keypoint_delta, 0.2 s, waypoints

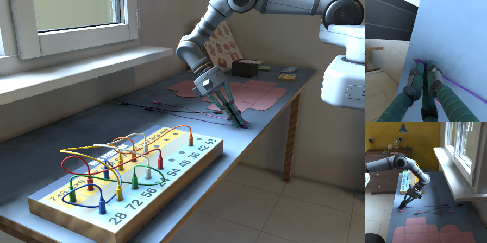R 189 412 1098, 56 78 -29, -75 32 -58, 8. Camera 430, 0 35 94, 100 0 0

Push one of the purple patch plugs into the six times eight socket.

R500496500496502496508497505
